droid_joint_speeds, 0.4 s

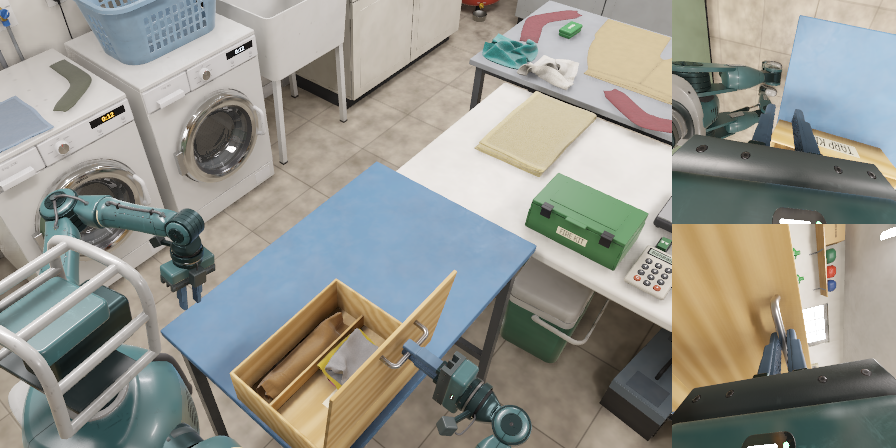R joints 40 53 -13 80 148 -89 24, 464 -281 1164, -1 100 7, 0 -7 100, 10. L joints 98 60 -87 127 110 -99 -22, 312 218 1024, -20 -1 -98, 98 -1 -20, 25. Torso joints 397. Base. Camera -26 -599 2084, 49 49 -72, 68 -73 -4

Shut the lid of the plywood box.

[0.04, -0.04, 0.03, 0.07, -0.13, 0.02, 0.11, 0.94, 0.00, 0.00, 0.00, 0.00, 0.01, 0.00, 0.00, 0.77, -0.002, 0.000, 0.000, 0.000]
